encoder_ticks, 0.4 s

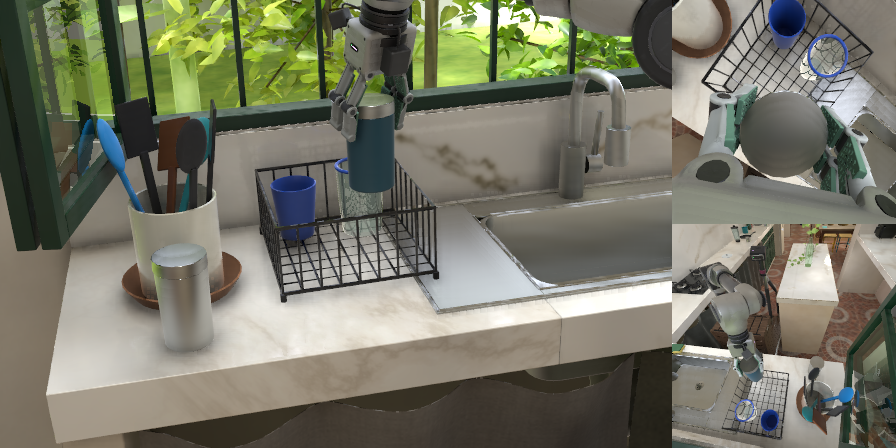R joints -48 31 57 -8 77 27, 804 366 248, 28 11 -95, 36 -93 0, 68. Camera -368 633 609, 90 -16 -40, -20 -98 -5
1505,2402,2692,1956,2920,2359,68

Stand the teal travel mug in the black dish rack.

1526,2442,2658,1960,2903,2334,55
